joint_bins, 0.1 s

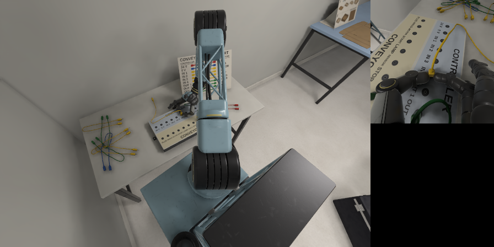R joints 37 63 -3 98 36 64 -78, 537 -212 52, -12 73 -68, 99 17 0, 8, tips 0 -18 156, 30 94 176, 0 13 159, -30 95 177. Torso joints 632. Base. Head -37 58. Camera -5 161 970, 43 -32 -85, -60 -80 0

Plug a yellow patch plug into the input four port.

128 128 128 128 128 128 128 16 128 127 128 128 128 128 128 128 128 128 128 128 128 128 128 128 128 128
